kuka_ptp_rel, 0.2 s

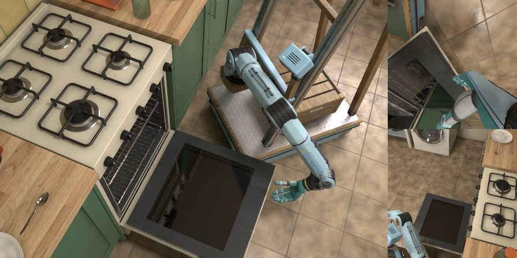R joints -83 69 29 77 -67 86 -20, 369 523 364, 93 -34 -10, -7 11 -99, 96, tips 15 -12 123, 21 106 124, 4 106 126, -13 107 122, -27 101 104. Torso joints 162. Camera 983 985 2012, -20 -47 -86, -93 37 1

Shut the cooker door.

PTP_REL {A1 -2.42, A2 5.71, A3 -2.04, A4 -5.05, A5 -0.86, A6 0.25, A7 -0.86}
